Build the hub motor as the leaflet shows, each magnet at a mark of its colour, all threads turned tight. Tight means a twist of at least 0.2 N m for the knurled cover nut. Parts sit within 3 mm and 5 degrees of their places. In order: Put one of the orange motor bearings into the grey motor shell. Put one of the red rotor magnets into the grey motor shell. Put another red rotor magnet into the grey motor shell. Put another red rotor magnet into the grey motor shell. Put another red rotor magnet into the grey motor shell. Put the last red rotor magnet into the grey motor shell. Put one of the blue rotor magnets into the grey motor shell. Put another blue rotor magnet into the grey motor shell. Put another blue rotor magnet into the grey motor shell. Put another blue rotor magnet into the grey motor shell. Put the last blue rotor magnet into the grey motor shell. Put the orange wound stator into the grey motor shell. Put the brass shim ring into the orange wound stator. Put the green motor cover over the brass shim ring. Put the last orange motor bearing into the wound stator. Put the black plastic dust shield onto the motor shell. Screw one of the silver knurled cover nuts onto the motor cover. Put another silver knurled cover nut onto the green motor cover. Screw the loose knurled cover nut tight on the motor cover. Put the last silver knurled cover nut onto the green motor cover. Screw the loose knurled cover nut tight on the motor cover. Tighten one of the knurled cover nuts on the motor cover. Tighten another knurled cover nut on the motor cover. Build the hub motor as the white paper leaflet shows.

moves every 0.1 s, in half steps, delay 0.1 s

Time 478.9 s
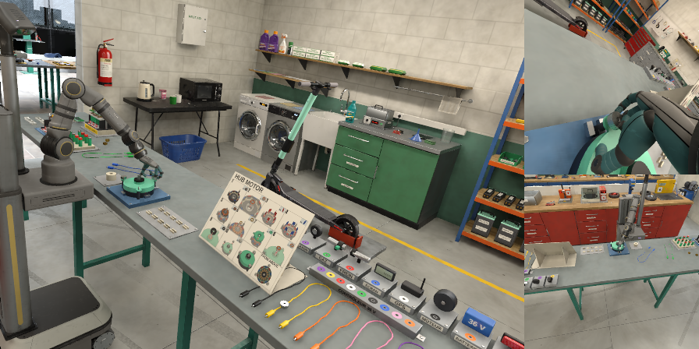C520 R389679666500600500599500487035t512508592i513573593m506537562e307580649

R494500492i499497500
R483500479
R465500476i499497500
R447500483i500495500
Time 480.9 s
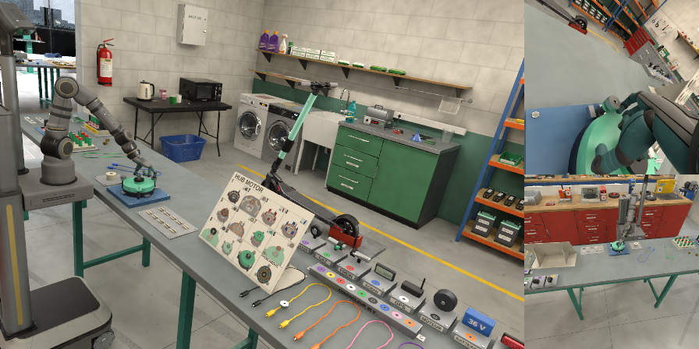C520 R380679664500600500599500486035t512508592i512575593m506537562e303578640

R528504543i499495500
R551504527i499497500
R560506501i499499500
R555506475i499501500
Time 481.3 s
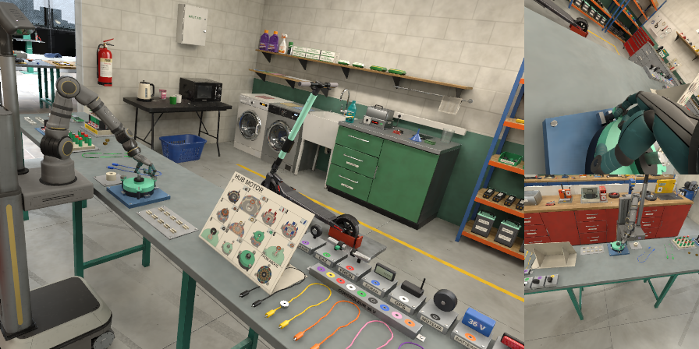C520 R383678670501600500599499486031t513508592i513566592m506537562e305579648

R536506456i498504500
R507504446i498505501
R477502447i497507501
R450502451i496509502
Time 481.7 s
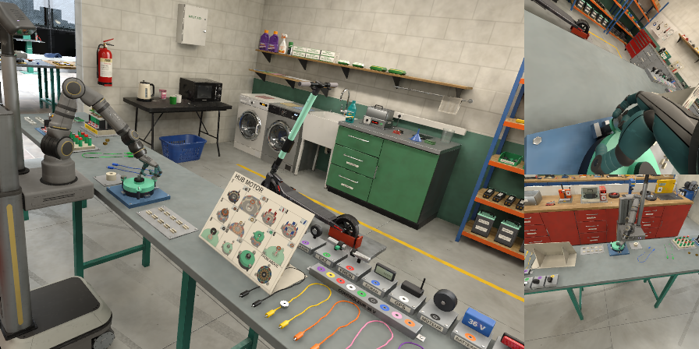C520 R388679669501600500599499489030t513508592i516565592m506537562e306579648

R440504467i494508501
R445506487i491505501
R466506508
R497504524i487495499
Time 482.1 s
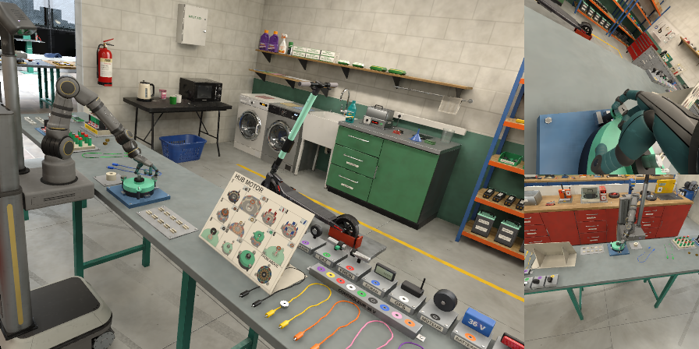C520 R380678667501600500600499491035t513508592i518575593m506537562e303578640

R528506534i493497499
R553506525i495497499
R562506501
R557506475i495500500
